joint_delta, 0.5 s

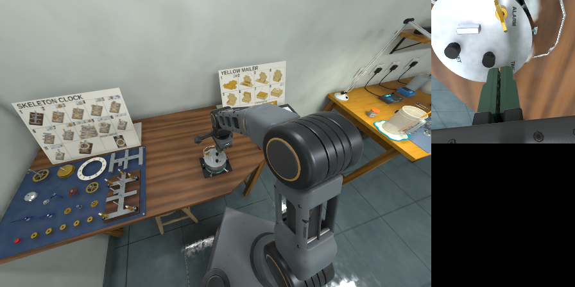R joints -40 22 106 0 52 87, 397 282 100, 0 0 -100, 73 69 0, 1. Torso joints 472. Base. Head 17 52. Camera 12 189 643, 59 18 -79, 29 -96 0

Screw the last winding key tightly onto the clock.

R500500500500500502519 B500500500
